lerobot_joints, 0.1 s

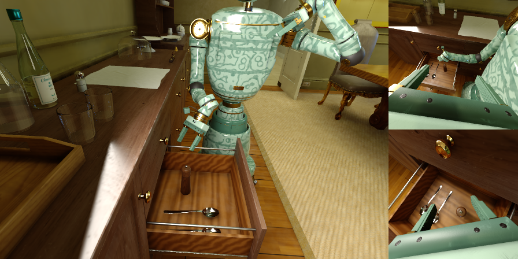R joints 18 1 -13 94 121 98 30, 523 -272 321, 41 -44 -80, -74 -67 -1, 82. L joints 80 44 -26 141 -104 99 -25, 331 83 778, 15 -77 -62, -99 -7 -15, 110. Torso joints 261. Camera 1293 -225 833, -87 -1 -49, -4 100 4
{"right_j1.pos": 18.2, "right_j2.pos": 1.4, "right_j3.pos": -12.5, "right_j4.pos": 94.2, "right_j5.pos": 121.1, "right_j6.pos": 98.0, "right_j7.pos": 30.5, "right_grip.pos": 74, "left_j1.pos": 79.6, "left_j2.pos": 44.3, "left_j3.pos": -25.9, "left_j4.pos": 141.3, "left_j5.pos": -104.5, "left_j6.pos": 98.7, "left_j7.pos": -25.3, "left_grip.pos": 100, "t1.pos": 261.3}

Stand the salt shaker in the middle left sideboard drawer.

{"right_j1.pos": 22.1, "right_j2.pos": 0.6, "right_j3.pos": -12.5, "right_j4.pos": 100.8, "right_j5.pos": 113.6, "right_j6.pos": 113.1, "right_j7.pos": 19.5, "right_grip.pos": 74, "left_j1.pos": 79.6, "left_j2.pos": 44.4, "left_j3.pos": -25.9, "left_j4.pos": 141.3, "left_j5.pos": -104.5, "left_j6.pos": 98.6, "left_j7.pos": -25.3, "left_grip.pos": 100, "t1.pos": 261.6}
